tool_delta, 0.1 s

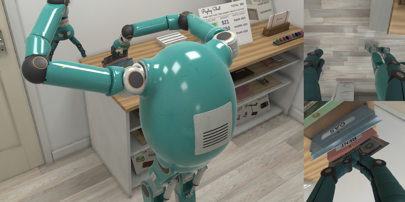R -186 917 1652, -34 82 47, -94 -27 -21, 0, tips 0 -2 145, 12 0 146, -12 2 147. L -336 666 1162, -1 100 -1, 86 1 51, 126, tips 0 75 145, 12 -74 147, -12 -74 147. Base. Camera 1059, 1 60 80, 100 -2 0

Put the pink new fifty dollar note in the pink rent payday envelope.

R502497506498503501500t500522486i500484491m500481489 L500500500 B500500500
